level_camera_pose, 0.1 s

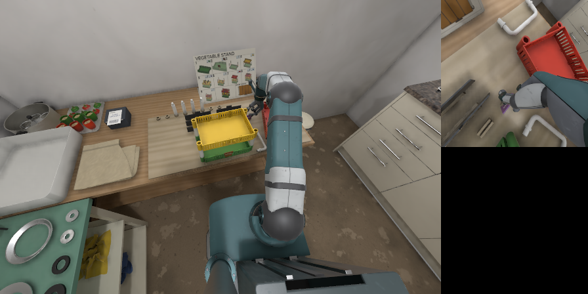R 182 704 691, -58 80 -16, 77 60 20, 0, tips 47 50 116, 20 37 69, 5 42 112. Base. Head -4 58. Camera 766, 0 84 54, 100 0 0
R545676423442580484577560520000t500500500i500500500m500500500 B500500500 E500500

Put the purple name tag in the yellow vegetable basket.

R545680423442580484577560520000t499501499i500503497
